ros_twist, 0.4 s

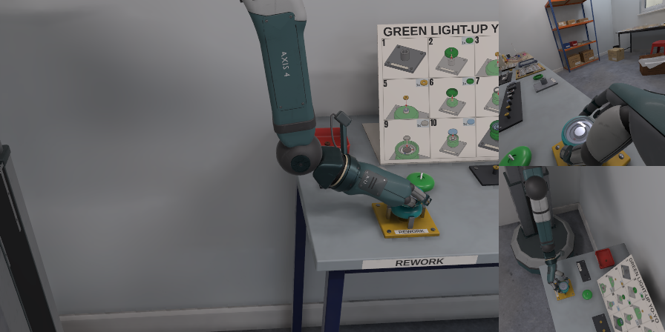R 674 -73 61, 67 44 -60, 54 -84 -1, 31, tips 16 16 124, 16 80 126, 7 43 65. Camera 263 -808 627, 14 83 -53, 98 -17 -2

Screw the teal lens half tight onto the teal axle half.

twist: {linear: {x: -0.001, y: -0.001, z: 0.000}, angular: {x: 0.01, y: -0.01, z: -0.01}}
gripper: {position: 0.016}
thumb: {thumb_x: -0.002, thumb_y: -0.004, thumb_z: 0.001}
index: {index_x: -0.002, index_y: 0.006, index_z: 0.002}
middle: {middle_x: 0.000, middle_y: 0.003, middle_z: -0.004}
